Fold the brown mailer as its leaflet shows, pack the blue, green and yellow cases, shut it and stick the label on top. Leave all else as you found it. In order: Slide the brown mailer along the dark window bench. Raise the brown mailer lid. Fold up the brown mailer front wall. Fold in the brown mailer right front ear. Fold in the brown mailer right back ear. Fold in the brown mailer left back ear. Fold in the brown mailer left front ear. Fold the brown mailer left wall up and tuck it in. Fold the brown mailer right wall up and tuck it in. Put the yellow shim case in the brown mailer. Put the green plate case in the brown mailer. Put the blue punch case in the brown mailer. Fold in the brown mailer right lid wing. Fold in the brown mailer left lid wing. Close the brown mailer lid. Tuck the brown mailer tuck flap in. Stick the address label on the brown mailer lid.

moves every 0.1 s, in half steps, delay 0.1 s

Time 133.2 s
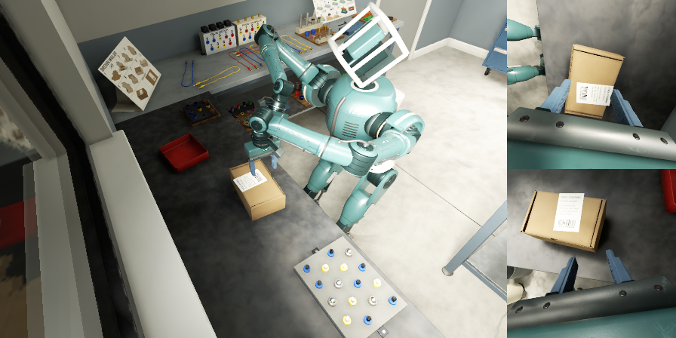C546 R499692477462582456425500566050e506626572 L498682424499600500408500460070e566645398

hold
R497500500
hold
hold
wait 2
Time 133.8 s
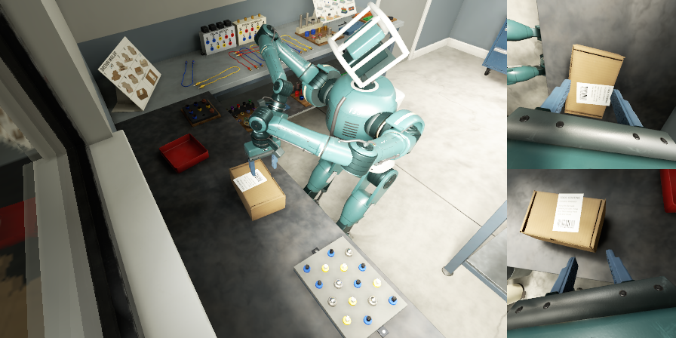C546 R499692477462582457425500566050e506626572 L498682424500600500408500460070e566645398

hold
hold
hold
hold
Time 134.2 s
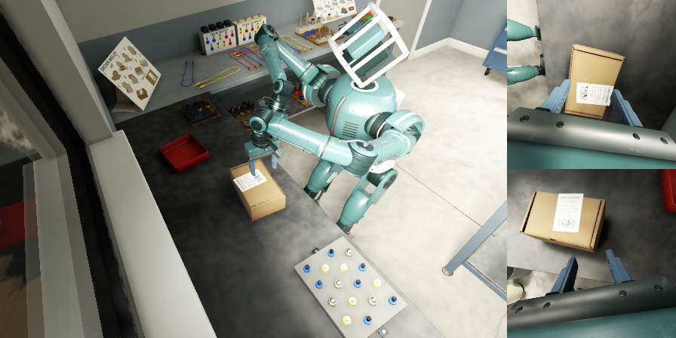C546 R499692477462582457425500566050e506626572 L498682424500600500408500460070e566645398

hold
hold
hold
hold
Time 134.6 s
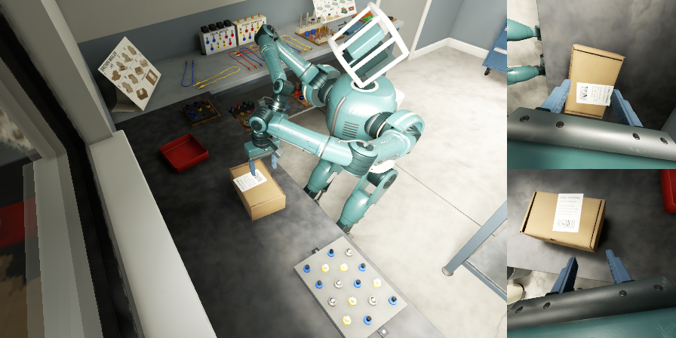C546 R499692477462582457425500566050e506626572 L498682424500600500408500460070e566645398

done
